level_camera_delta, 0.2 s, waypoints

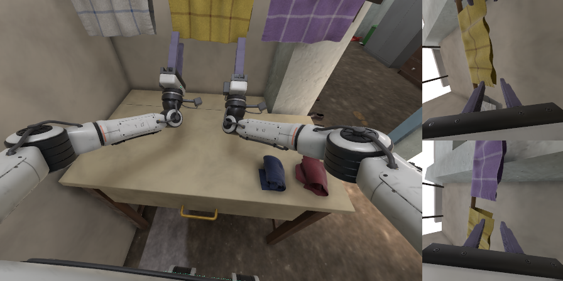R 96 191 575, 9 -63 77, 7 77 63, 45. L -111 180 597, 8 -64 77, 7 77 63, 44. Base. Head 6 49. Camera 1286, 0 75 66, 100 0 0

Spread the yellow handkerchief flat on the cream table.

R501494515501500500500 L501492515501500500500 B500500500
